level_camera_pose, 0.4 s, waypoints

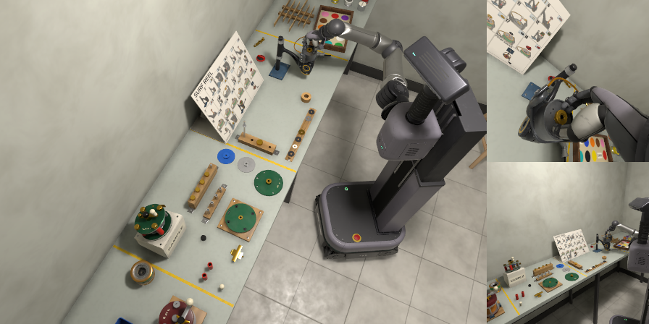R 306 1306 1348, 0 100 0, -70 0 71, 30, tips 13 18 104, 20 61 106, 5 61 106, -8 33 55. Base. Camera 1515, 0 87 50, 100 0 0
R577826587500600500430500571030t500500500i500500500m500500500r500500500 B500500500

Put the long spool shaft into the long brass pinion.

R584816589500600500431500572016t500507500i500490500m500490500
